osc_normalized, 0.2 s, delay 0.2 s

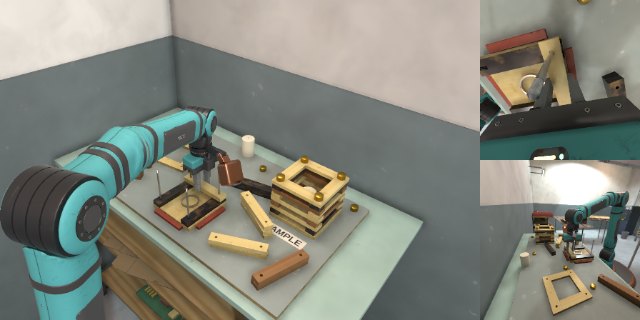R 604 303 60, 0 0 -100, 99 10 0, 28. Base. Camera 43 -439 789, 58 59 -57, 73 -69 2

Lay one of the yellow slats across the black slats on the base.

[-0.003, 0.002, 0.002, -0.001, 0.005, 0.000, 0.25, 0.000, 0.000, 0.000]
